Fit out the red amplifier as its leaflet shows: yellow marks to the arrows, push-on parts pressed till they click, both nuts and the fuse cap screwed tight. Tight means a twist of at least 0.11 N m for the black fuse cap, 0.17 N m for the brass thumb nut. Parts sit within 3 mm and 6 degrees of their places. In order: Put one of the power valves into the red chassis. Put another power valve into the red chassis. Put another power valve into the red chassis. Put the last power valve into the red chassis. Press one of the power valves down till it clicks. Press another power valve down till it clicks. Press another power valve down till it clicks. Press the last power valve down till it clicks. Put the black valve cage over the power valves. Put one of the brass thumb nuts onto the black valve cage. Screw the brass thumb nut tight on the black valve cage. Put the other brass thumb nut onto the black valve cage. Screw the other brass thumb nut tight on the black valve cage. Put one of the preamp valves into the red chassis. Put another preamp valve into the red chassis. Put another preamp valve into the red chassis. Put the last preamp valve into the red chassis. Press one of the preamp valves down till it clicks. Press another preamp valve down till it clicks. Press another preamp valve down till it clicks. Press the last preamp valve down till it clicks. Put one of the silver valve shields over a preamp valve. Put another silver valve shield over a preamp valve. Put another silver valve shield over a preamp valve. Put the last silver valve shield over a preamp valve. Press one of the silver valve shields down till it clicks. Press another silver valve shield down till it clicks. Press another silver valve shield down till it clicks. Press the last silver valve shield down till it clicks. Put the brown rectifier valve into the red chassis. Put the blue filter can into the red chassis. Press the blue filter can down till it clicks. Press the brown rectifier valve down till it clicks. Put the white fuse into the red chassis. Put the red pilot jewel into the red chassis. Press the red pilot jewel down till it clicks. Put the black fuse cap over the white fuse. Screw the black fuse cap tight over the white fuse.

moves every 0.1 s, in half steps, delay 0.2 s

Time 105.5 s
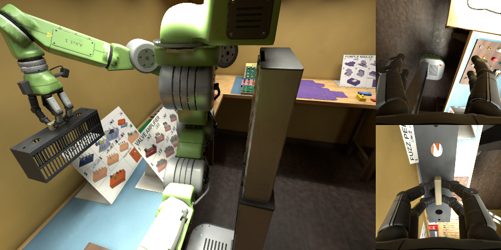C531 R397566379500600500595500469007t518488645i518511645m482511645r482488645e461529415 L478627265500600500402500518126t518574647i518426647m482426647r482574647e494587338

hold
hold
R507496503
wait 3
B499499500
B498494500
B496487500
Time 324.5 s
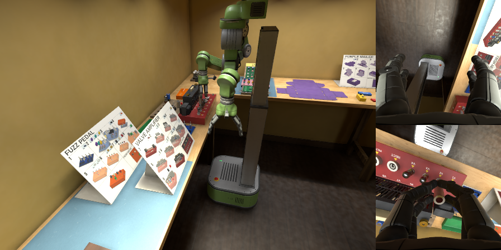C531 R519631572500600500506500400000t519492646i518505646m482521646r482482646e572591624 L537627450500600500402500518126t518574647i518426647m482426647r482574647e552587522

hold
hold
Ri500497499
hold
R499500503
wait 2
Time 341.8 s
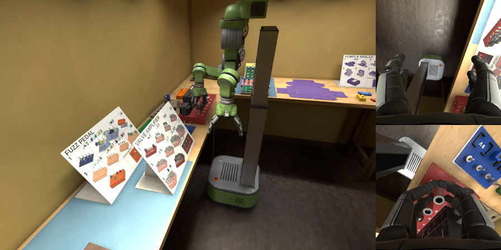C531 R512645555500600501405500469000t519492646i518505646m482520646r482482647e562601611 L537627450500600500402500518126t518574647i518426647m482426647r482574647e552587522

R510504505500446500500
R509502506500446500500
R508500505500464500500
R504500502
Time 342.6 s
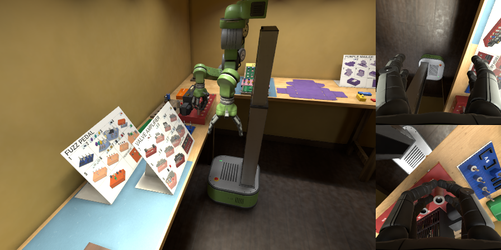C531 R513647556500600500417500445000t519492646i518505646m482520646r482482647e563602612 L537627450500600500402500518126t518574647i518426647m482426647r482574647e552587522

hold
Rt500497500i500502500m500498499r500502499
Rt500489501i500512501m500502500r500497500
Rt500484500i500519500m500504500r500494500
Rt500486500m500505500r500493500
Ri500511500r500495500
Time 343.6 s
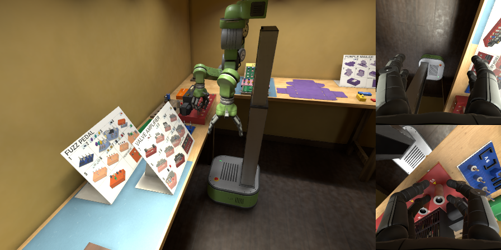C531 R513647556500600500417500445033t519475646i518524646m482525646r482475647e563602612 L537627450500600500402500518126t518574647i518426647m482426647r482574647e552587522

R501482502t500502500i500498500m500498500r500503500
R499462506t500509498i500488497m500488497r500513497
R490446521500494500500t500502499i500497499m500497499r500503499
R477440541500488500500t500499501i500501501m500501501r500499501
R456434569498478501500m500505502r500494502
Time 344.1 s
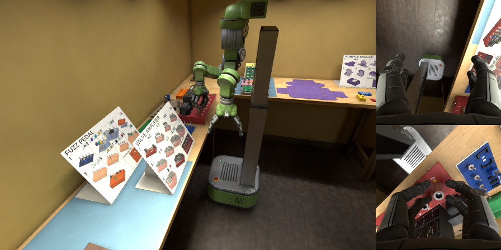C531 R513643556500600500417500445028t519478646i518522646m482523646r482478646e563600612 L537627450500600500402500518126t518574647i518426647m482426647r482574647e552587522

R440436588497470502500i500504501r500496501
R429444600496460500500t500499500
R424458604494452499500
R421478606494446499500
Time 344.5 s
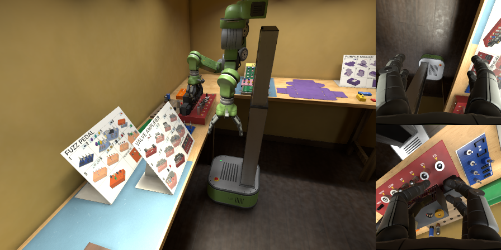C531 R504630569499600498426498433030t519477647i518523647m482523647r482477647e561593616 L537627450500600500402500518126t518574647i518426647m482426647r482574647e552587522

R419500607493442497500
R423528606496434498500
R433550603498426501500
R448572593503412505500
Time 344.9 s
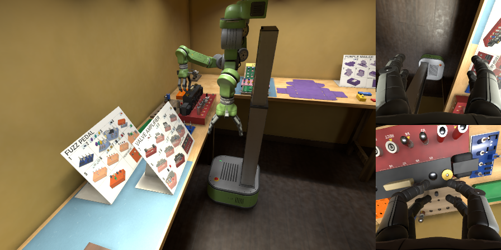C531 R487625590503600493455495411031t519476647i518523646m482523647r482476647e553586623 L537627450500600500402500518126t518574647i518426647m482426647r482574647e552587522

R465584582505398508500
R485582562506400510500
R498572542505414511500
R504552521504442509500
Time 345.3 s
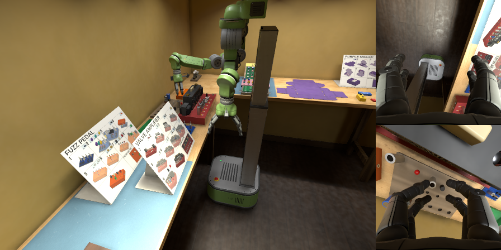C531 R475639610505600496516495401031t519476647i518523646m482523647r482476647e547587629 L537627450500600500402500518126t518574647i518426647m482426647r482574647e552587522

R504534509503468508500
R502518503502486503500
hold
hold
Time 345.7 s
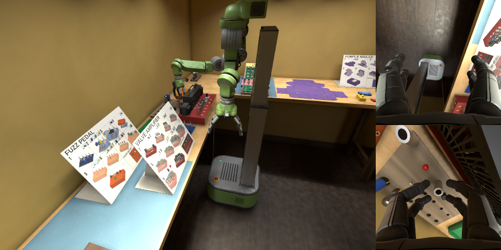C531 R475651616500600500559500419031t519476647i518523646m482523647r482476647e550592630 L537627450500600500402500518126t518574647i518426647m482426647r482574647e552587522

R503500501
Re504480500
Re504480500
hold
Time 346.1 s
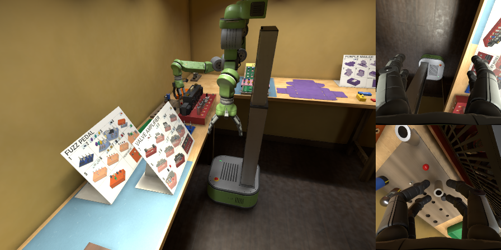C531 R474651616500600500560500420031t519476647i518523646m482523647r482476647e550592630 L537627450500600500402500519126t518574647i518426647m482426647r482574647e552587522

hold
hold
R504512502
R504524502
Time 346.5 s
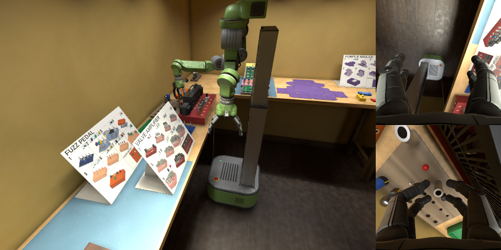C531 R475651616500600500560500420031t519476647i518523646m482523647r482476647e550590630 L537627450500600500402500518126t518574647i518426647m482426647r482574647e552587522

R504530502
R501526502
R503516501
hold
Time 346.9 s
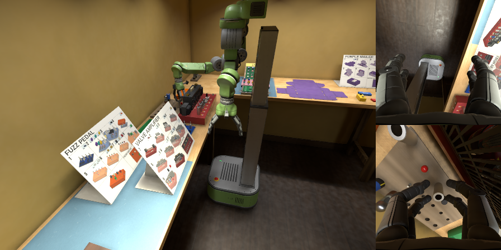C531 R475657616500600500560500420031t519476647i518523646m482523647r482476647e550592630 L537627450500600500402500518126t518574647i518426647m482426647r482574647e552587522

hold
Rt500503500i500498500m500497500r500503500
Rt500505500i500495500m500495500r500505500
Rt500505500m500495500
R502500503t500505500i500495500m500495500r500505500
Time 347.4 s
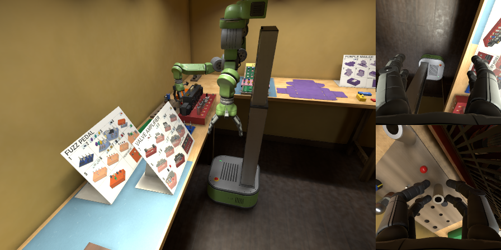C531 R475658616500600500560500420029t519478647i518523646m482522647r482477647e551593630 L537627450500600500402500518126t518574647i518426647m482426647r482574647e552587522

Rt500505500i500495500m500498500r500501500
Rt500505500i500495500m500499500
Rt500505500i500495500
Rt500505500i500495500
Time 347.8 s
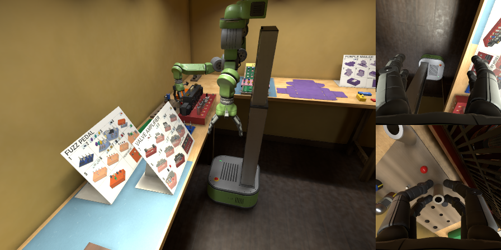C531 R475658616500600500560500420017t519484647i518517646m482519647r482480647e551593630 L537627450500600500402500518126t518574647i518426647m482426647r482574647e552587522

Rt500505500i500495500
Rt500505500i500495500
Rt500505500i500495500
Rt500505500i500495500
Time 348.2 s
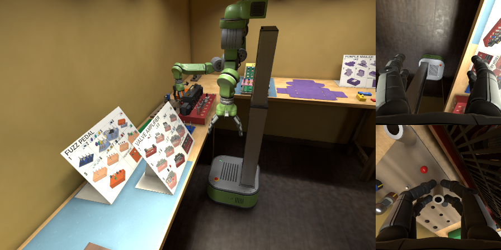C531 R475658616500600500560500420007t519489647i518512647m482519647r482480647e551593630 L537627450500600500402500518126t518574647i518426647m482426647r482574647e552587522

Ri500495500
Rt500502498i500497498m500494498r500505498
Rt500505497i500492496m500489497r500510497
Rt500502498i500496497m500493498r500506498
R503496501
R502482499500508500500t500502499
R501464497499518498500
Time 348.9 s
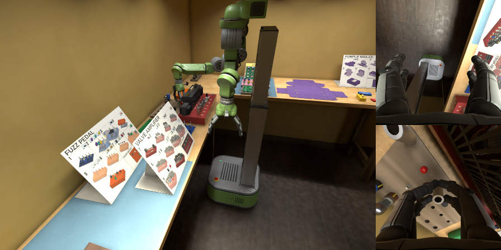C531 R475658616500600500560500420000t519494646i518507646m482518647r482480646e551593630 L537627450500600500402500518126t518574647i518426647m482426647r482574647e552587522

R503438493496536498500
R509414487494552499500e502468499 Le500502500
R524396478495554503500
R537388469495548508500
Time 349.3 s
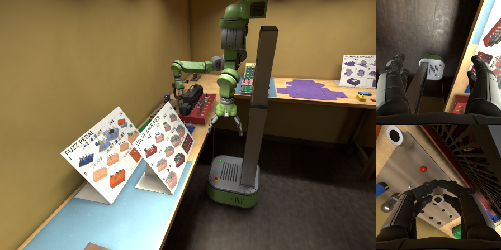C531 R475651616501600499548499412000t519494646i518507646m482518647r482480647e550591630 L537627450500600500402500518126t518574647i518426647m482426647r482574647e552587522

R553392461496534512500
R566400455498520516500e557496497
R578418452499504513500e560506497
R589438450498494508500e560508502
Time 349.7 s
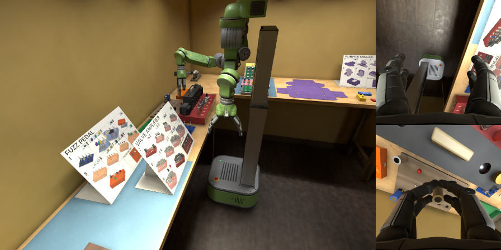C531 R481629609494600496516497401000t519494646i518507646m482518647r482480647e558585630 L537627450500600500402500518126t518574647i518426647m482426647r482574647e552587522

R600464445498488501500e557510504 Le500498500
R606492444500484496500e556508509
R601518447501488490500e547508510
R590540452505496485500
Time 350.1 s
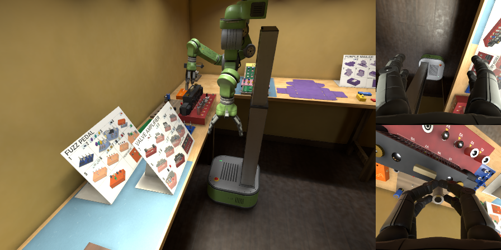C531 R496616600486599495516497401000t519494646i518507646m482518647r482480647e570587630 L537627450500600500402500519126t518574647i518426647m482426647r482574647e552587522

R572558461506504484500
R554562470506508484500
R534554483504506488500
R519538493503504493500e504508502
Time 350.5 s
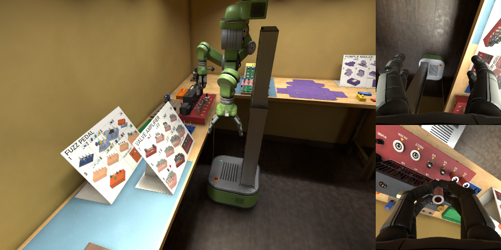C531 R517622588494600497520499402000t519494646i518507646m482518647r482480647e578590631 L537627450500600500402500518126t518574647i518426647m482426647r482574647e552587522

R509522499
R504510502
hold
R501500502
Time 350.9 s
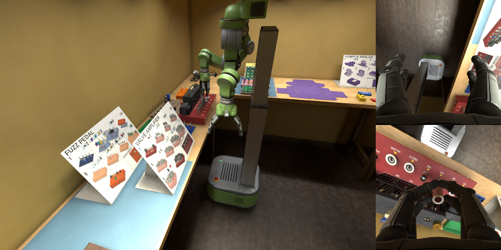C531 R522631585500600500516500401000t519494646i518507646m482518647r482480647e579593631 L537627450500600500402500518126t518574647i518426647m482426647r482574647e552587522

hold
hold
hold
hold
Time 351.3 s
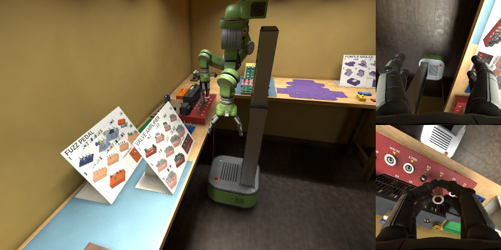C531 R522631585500600500516500401000t519494646i518507646m482518647r482480647e579593631 L537627450500600500402500518126t518574647i518426647m482426647r482574647e552587522

hold
hold
hold
R499500503
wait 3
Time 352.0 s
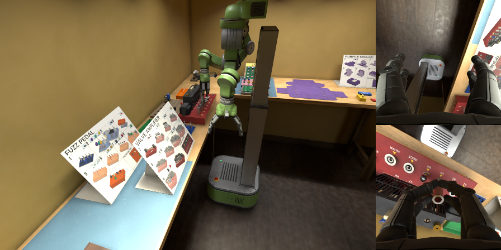C531 R522631586500600500516500401000t519494646i518507646m482518647r482480647e579593631 L537627450500600500402500518126t518574647i518426647m482426647r482574647e552587522

hold
R503500501
R502504499497500499500
R500508500
R500514500e504502502
R501522502e505502504
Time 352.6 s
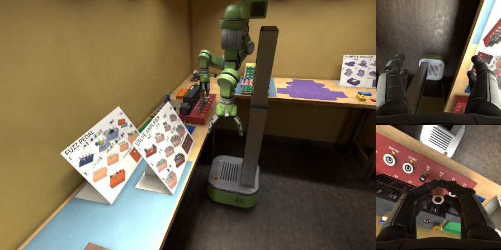C531 R522632585500600499516499401000t519494646i518507646m482518647r482480647e579594632 L537627450500600500402500518126t518574647i518426647m482426647r482574647e552587522

R501528502e505508504
R501534502e505514504
R501536502
R501534502
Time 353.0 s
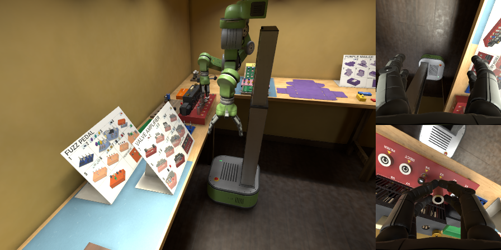C531 R522637585500600499516499401000t519494646i518507646m482518647r482480647e580595632 L537627450500600500402500518126t518574647i518426647m482426647r482574647e552587522

R501526502498504501500
R502518499501522502500
R502512496500544500500
R500508493500554500500
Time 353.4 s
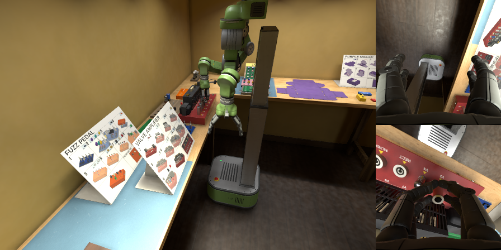C531 R522644585500600499514499401000t519494646i518507646m482518647r482480647e581598633 L537627450500600500402500518126t518574647i518426647m482426647r482574647e552587522

R500508496500550500500
R500506500500512500500
R502504506498468501500
R504504509498446501500
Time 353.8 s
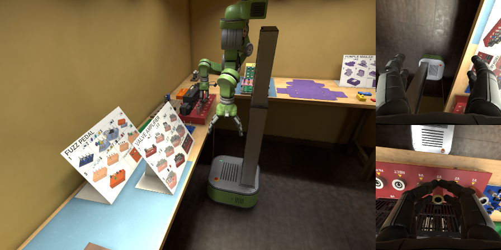C531 R522646584500600500482500402000t519494646i518507646m482518647r482480647e580601632 L537627450500600500402500518126t518574647i518426647m482426647r482574647e552587522

R504504509500446500500
R502502506500466500500
hold
R501500502500498500500
